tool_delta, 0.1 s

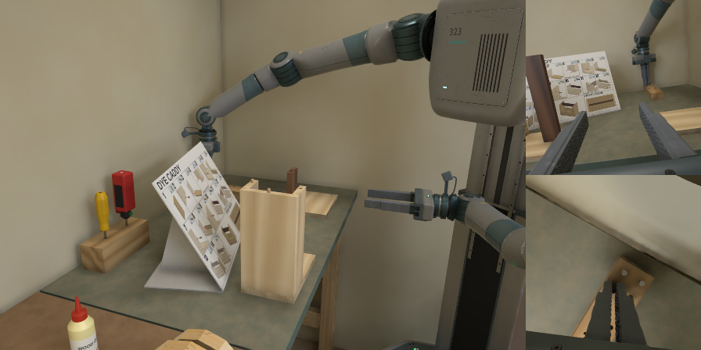R -205 485 1457, 0 100 0, 1 0 100, 6. L 313 402 1070, -94 1 34, 34 0 94, 76. Base. Camera 538, 0 30 95, 100 0 0

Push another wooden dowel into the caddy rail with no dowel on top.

R500500488500500500494 B500500500
